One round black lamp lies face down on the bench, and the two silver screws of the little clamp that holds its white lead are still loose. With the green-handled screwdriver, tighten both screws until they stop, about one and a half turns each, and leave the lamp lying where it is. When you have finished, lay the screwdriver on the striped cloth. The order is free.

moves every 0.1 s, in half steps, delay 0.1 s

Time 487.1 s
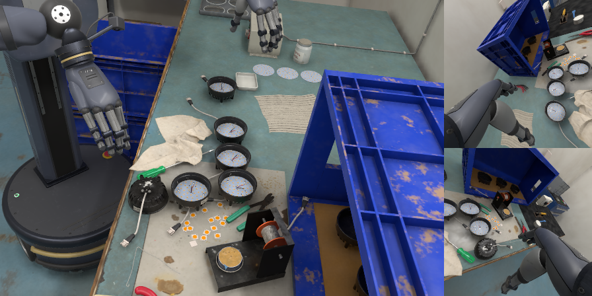C542 R448634405500600500566500425096t515488623i521606624m504606625r487607622l472604602e357591391 L520614475500600500434500575096t515512623i521394624m504394625r487393622l472396602e509609561

hold
R500496500 L500496500
R500484500e500484500 L500484500e500484500
R500468500e500466500 L500468500e500466500
R498454501e500456500 L498454501e500456500
R498446501e500452500 L498444501e501452494
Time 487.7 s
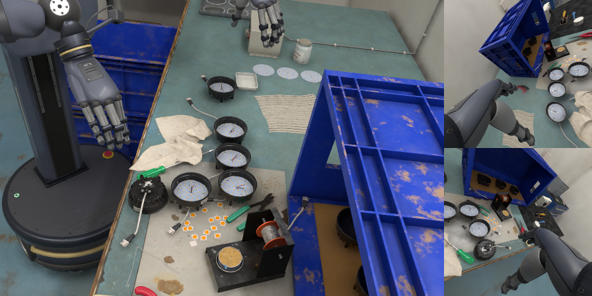C542 R448629405500600500566500425096t515488623i521606624m504606625r487607622l472604602e357588391 L520609475500600500434500575096t515512623i521394624m504394625r487393622l472396602e509606561

R500446500e500452500 L500446500e502452496
R500454500e500456500 L500456500e500456500
R500460500e500458500 L500462500e500460500
R500460500e500458500 L500460500e500458500
R500458500e500458500 L498458501e500458500
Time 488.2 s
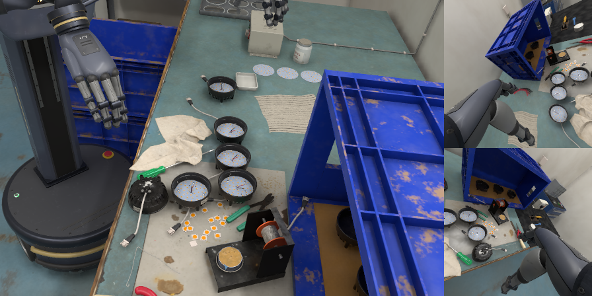C542 R448615405500600500566500425096t515488623i521606624m504606625r487607622l472604602e357573391 L520595475500600500434500575096t515512623i521394624m504394625r487393622l472396602e509592560

R500458500e500458500 L498458501e500458500
R500464500e500462500 L500464500e499462503
R500478500e500472500 L500478500e497470507
hold
hold
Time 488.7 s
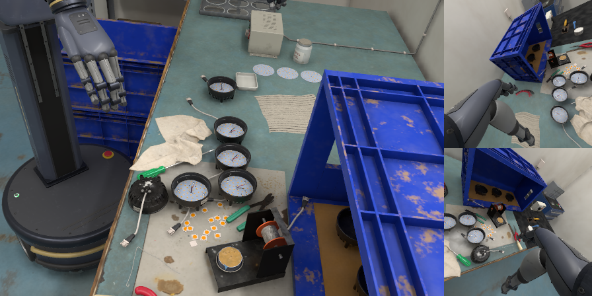C542 R448608405500600500566500425096t515488623i521606624m504606625r487607622l472604602e357565391 L520587476500600500434500575096t515512623i521394624m504394625r487393622l472396602e509583561

hold
R500498500
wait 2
Li501500500r500507501l500501501
Li502500500m501500500r500533498l502518507
Lm502500500r501562474l505549500
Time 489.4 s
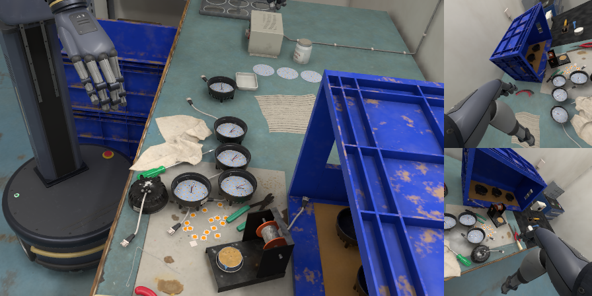C542 R448608405500600500566500425096t515488623i521606624m504606625r487607622l472604602e357565391 L520587475500600500434500575096t515512623i522394624m504394625r488397622l472397603e509583561

Li502500500r502556453l507563475
Lr501532449l504545455
Lr501509471l502518457
Lr501501488l500502478
Lr500500495l500500493
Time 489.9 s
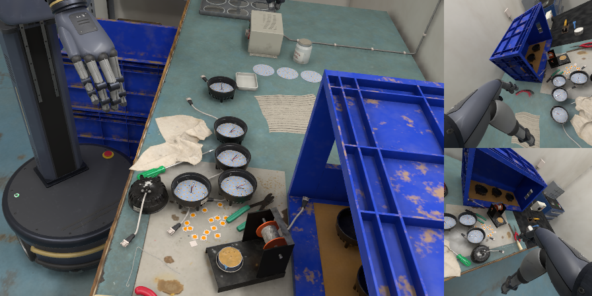C542 R448608405500600500566500425096t515488623i521606624m504606625r487607622l472604602e357565391 L520587475500600500434500575096t515512623i524395624m506394625r490460570l478461564e509583561

Ll501500498
Ri501500500r500494501l500499500
Ri502500500m501500500r500467498l502482507
Rm502500500r502438474l505451500
Ri502500500m502500500r502443453l507437475
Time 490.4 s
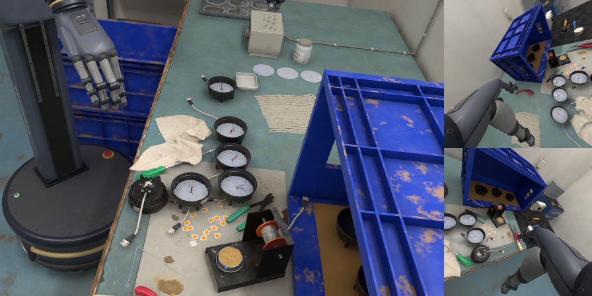C542 R448608405500600500566500425096t515488623i522605624m504606625r487597623l472600604e357565391 L520587475500600500434500575096t515512623i524395624m506394625r490460566l479461560e509583561

Rr503467451l505454453
Rr502492470l503481460
Rr500499490l500499479
Rl501500496
Rr500501496l501501496
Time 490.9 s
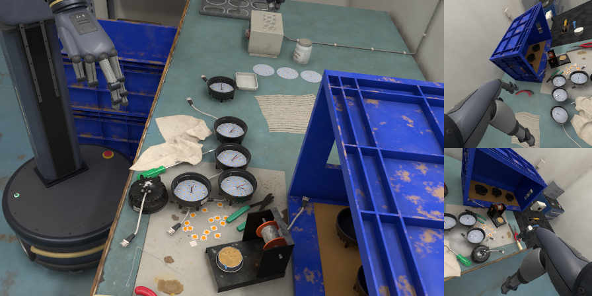C542 R448608405500600500566500425096t515488623i524605624m506606625r490540570l478538563e357565391 L520587475500600500434500575096t515512623i524395624m506394625r490460566l479461560e509583561

R499502503503502498500l500501497
R500506507508504497500l500501498
R498512511515508497500r500500499
R498516516521512496500
R500520522529516493500e491510497
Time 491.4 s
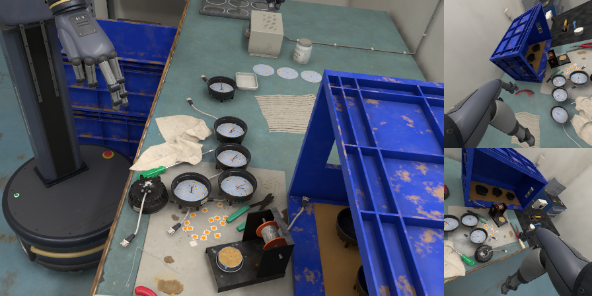C542 R448609406501600506563504423096t515488623i524605624m506606625r490540566l479539560e357566391 L520587475500600500434500575096t515512623i524395624m506394625r490460566l479461560e509583561

R499520527536522493500e491512497
R496522531541526492500e488516496
R498524537548530493500e485522495
R499522539553536494500e486522497
R499518539560542496500e489528498
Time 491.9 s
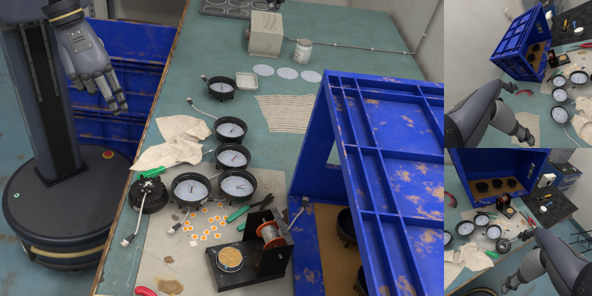C542 R448615415513592537547528416096t515488623i524605624m506606625r490540566l479539560e354571390 L520587475500600500434500575096t515512623i524395624m506394625r490460566l479461560e509583561

R499514542564546499500e483532497
R500510543568550501500e481532496
R499508542573556505500e480534499
R500502536579560510500e478534500
R499498532582562515500e474536500
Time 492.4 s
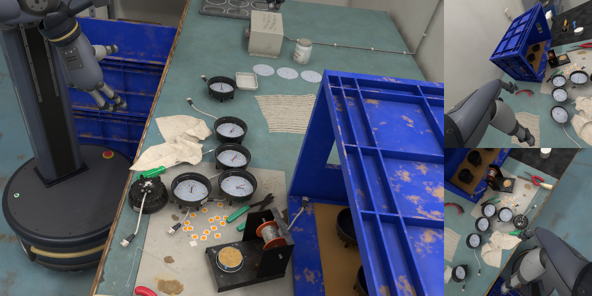C542 R449617429543552574508579439096t515488623i524605624m506606625r490540566l479539560e348581389 L520587475500600500434500575096t515512623i524395624m506394625r490460566l479461560e509583562

R499494524586566522500e472538502
R500490519590568527500e471538503
R500488512592568535500e469536504
R498488504596566540500e470534505
R498488494599564545500
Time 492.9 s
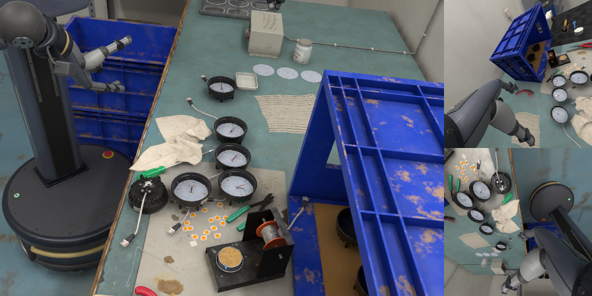C542 R451614434577513563473595514096t515488623i524605624m506606625r490540566l479539560e342588390 L520587475500600500434500575096t515512623i524395624m506394625r490460566l479461560e509583561

R497490488602562550500
R495492482605558553500
R493492476606554555500e462532511
R490494471608550556500e463532513
R490496466609546557500e463528513
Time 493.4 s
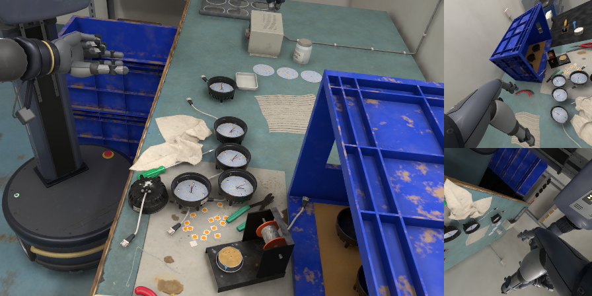C542 R451611428596515521475524594096t515488623i524605624m506606625r490540566l479539560e333596392 L520587475500600500434500575096t515512623i524395624m506394625r490460566l479461560e509583561

R487498463611542556500e464526514
R487498458612538553500e464522514
R485502455611534549500e464518514
R485504452611530544500e467518515
R484504451608528541500e467516515 L500500500
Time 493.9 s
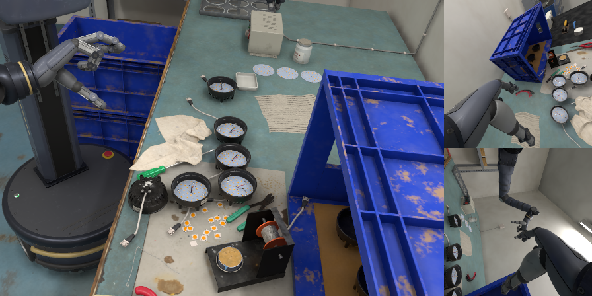C542 R447612417587546519523430567096t515488623i524605624m506606625r490540566l479539560e323602395 L520587475500600500434500575096t515512623i524395624m506394625r490460566l479461560e509583561

R483506449606524538500e469514515
R482508447601522534500e471512514
R482510447598520529500
R482514447593520525500
R483516449585520520500
